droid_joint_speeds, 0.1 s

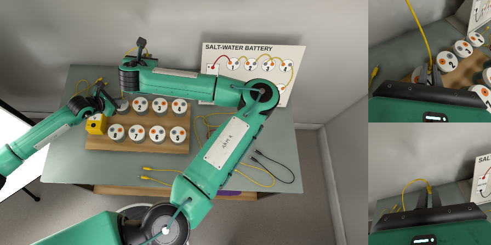R joints 99 65 -100 120 -142 85 91, 634 -407 316, 68 -43 -59, -53 -85 0, 11. L joints 66 1 -85 72 -113 37 -2, 627 -261 109, 23 -72 -65, -95 -30 -1, 11. Torso joints 640. Base. Camera 66 -291 1062, 34 -16 -93, -42 -91 1

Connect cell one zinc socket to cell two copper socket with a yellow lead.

[0.00, 0.00, 0.00, 0.00, 0.00, 0.00, 0.00, 1.00, 0.01, -0.01, 0.00, -0.02, 0.01, 0.02, 0.00, 0.81, 0.002, 0.000, 0.000, 0.00]
